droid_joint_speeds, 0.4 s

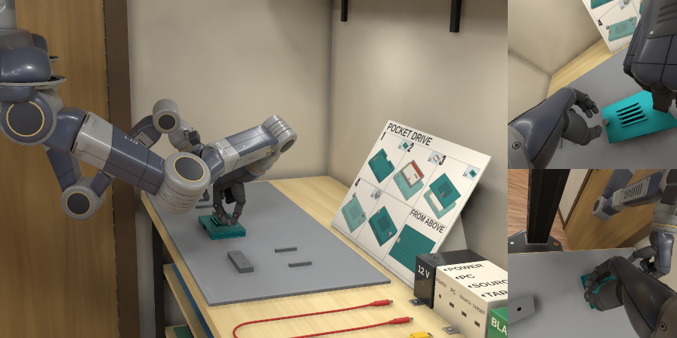R joints 11 66 -58 51 88 -103 -96, 500 -39 64, -1 0 -100, -69 73 0, 6, tips 15 35 124, 24 55 125, 6 56 125, -10 42 56, -22 42 51. L joints -15 24 -5 107 -17 -98 25, 499 113 80, 0 0 -100, -98 -20 -1, 22, tips 15 -29 124, 24 -66 125, 6 -65 125, -10 -40 66, -22 -39 60. Torso joints 588. Base. Camera 110 -1536 575, 28 93 -25, 96 -29 0

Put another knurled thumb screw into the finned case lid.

[-0.45, 0.19, -0.08, -0.61, -0.03, -0.21, -0.76, 1.00, 0.000, 0.000, 0.000, 0.000, 0.000, 0.000, 0.000, 0.000, 0.000, 0.000, 0.000, 0.000, 0.000, 0.000, 0.000, -0.04, -0.06, -0.02, -0.08, -0.05, 0.10, 0.11, 0.77, 0.000, 0.000, 0.000, 0.000, 0.000, 0.000, 0.000, 0.000, 0.000, 0.000, 0.000, 0.000, 0.000, 0.000, 0.000, 0.000, 0.000, 0.000, 0.000]
